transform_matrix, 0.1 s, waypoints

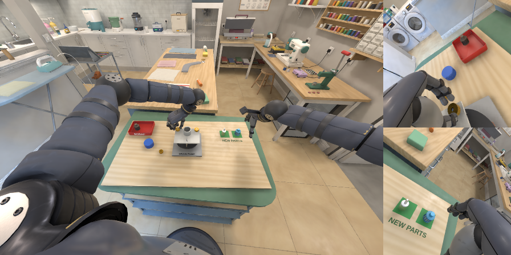R 672 -72 168, 0 0 -100, 97 24 0, 96, tips 15 -12 123, 21 106 124, 4 106 125, -13 107 122, -28 104 102. L 550 290 145, 0 0 -100, 44 -90 0, 20, tips 15 -28 124, 24 -63 125, 6 -63 125, -10 -43 56, -22 -41 51. Base. Head 22 46. Camera 126 30 647, 65 26 -72, 38 -93 0
right matrix: -0.244 0.970 0.001 0.672 0.970 0.244 -0.005 -0.072 -0.005 -0.001 -1.000 0.168; gripper: 0.096; thumb: 0.015 -0.012 0.123; index: 0.021 0.106 0.124; middle: 0.004 0.106 0.125; ring: -0.013 0.107 0.122; little: -0.028 0.104 0.102
left matrix: 0.899 0.439 0.000 0.550 0.439 -0.899 -0.003 0.290 -0.001 0.003 -1.000 0.145; gripper: 0.020; thumb: 0.015 -0.028 0.124; index: 0.024 -0.063 0.125; middle: 0.006 -0.063 0.125; ring: -0.010 -0.043 0.056; little: -0.022 -0.041 0.051
base: 0.000 0.000 0.000
head: 0.385 0.799

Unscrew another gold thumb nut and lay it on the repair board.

right matrix: -0.244 0.970 0.002 0.671 0.970 0.244 -0.005 -0.072 -0.005 0.000 -1.000 0.168
left matrix: 0.985 -0.173 -0.001 0.550 -0.173 -0.985 -0.003 0.290 -0.001 0.003 -1.000 0.147; gripper: 0.028; thumb: 0.015 -0.025 0.124; index: 0.024 -0.068 0.125; middle: 0.007 -0.068 0.125; ring: -0.010 -0.042 0.059; little: -0.022 -0.041 0.053
base: 0.000 0.000 -0.001
head: 0.391 0.797
